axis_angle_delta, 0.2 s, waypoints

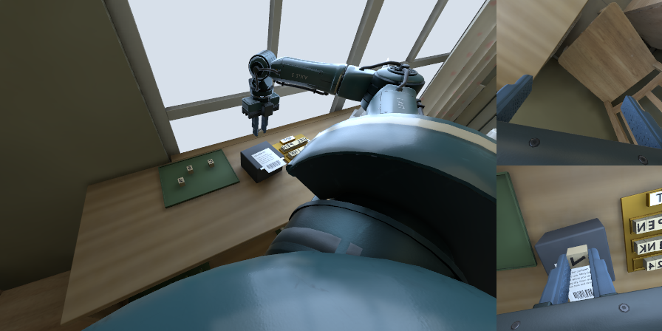R 402 -499 924, 0 -1 -100, -33 -95 1, 23. L 549 172 1050, 0 0 -100, 0 100 0, 110. Base. Head -50 45. Camera 82 -62 1292, 46 -54 -71, -76 -65 0

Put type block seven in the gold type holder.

right position: -5.7 -3.0 -0.1; rotation: 0.00 0.02 -1.00 30.1; gripper: 0.0
left position: 0.0 0.0 0.0; rotation: 0.67 -0.75 0.01 0.1
base: 0.0 0.0 0.0
